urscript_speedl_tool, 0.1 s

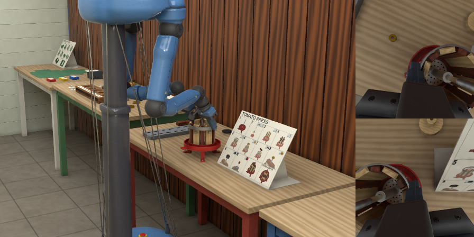R 185 735 2710, 40 87 30, 62 -2 -78, 0. L 79 733 2839, 38 87 33, 63 2 -77, 0. Base. Camera 1673, 0 25 97, 100 0 0

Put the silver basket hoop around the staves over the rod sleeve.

speedl(in_tool([-0.014, -0.002, 0.019, 0.00, 0.00, 0.00]), a=5) # right
rq_move(255) # right
speedl(in_tool([-0.010, 0.001, 0.021, 0.00, 0.00, 0.00]), a=5) # left
rq_move(255) # left
set_base([0.000, 0.000, 0.00])
